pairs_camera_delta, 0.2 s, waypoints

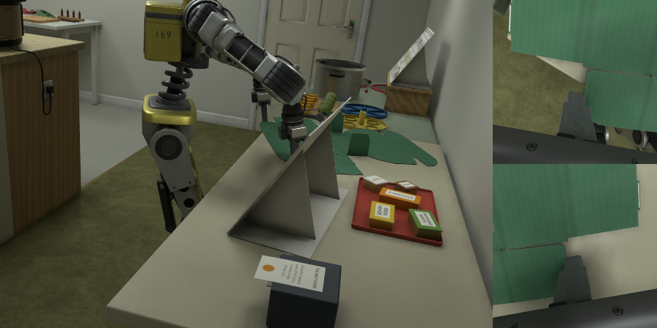R 154 -15 1569, 9 92 38, 25 35 -90, 0. L 73 -177 1975, 9 92 38, 6 37 -93, 0. Base. Camera 542, 10 -93 -36

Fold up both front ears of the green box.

R: position x=-2 y=-1 z=+2 rotation rx=+2.9 ry=+2.7 rz=-7.2 | L: position x=+0 y=+0 z=-3 rotation rx=-0.2 ry=+3.1 rz=-7.4 | base forward=+0 left=+0 turn_left=+0.0
